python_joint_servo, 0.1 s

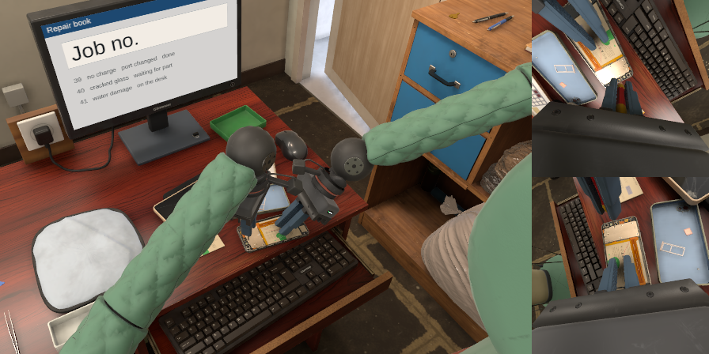R joints 86 62 -120 120 97 -24 -37, 606 -190 21, 12 67 -74, 99 -17 0, 13. L joints 42 12 -58 108 46 -116 110, 619 -111 56, 0 1 -100, -62 79 1, 13. Torso joints 659. Base. Camera 95 211 824, 58 -40 -71, -53 -85 4
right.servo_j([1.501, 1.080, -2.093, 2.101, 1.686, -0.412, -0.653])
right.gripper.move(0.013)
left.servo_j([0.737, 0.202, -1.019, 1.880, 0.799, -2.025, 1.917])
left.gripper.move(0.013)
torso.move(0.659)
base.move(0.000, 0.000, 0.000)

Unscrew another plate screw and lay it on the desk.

right.servo_j([1.499, 1.074, -2.099, 2.097, 1.674, -0.412, -0.642])
left.servo_j([0.755, 0.207, -1.027, 1.888, 0.825, -2.018, 1.991])
left.gripper.move(0.000)
torso.move(0.657)
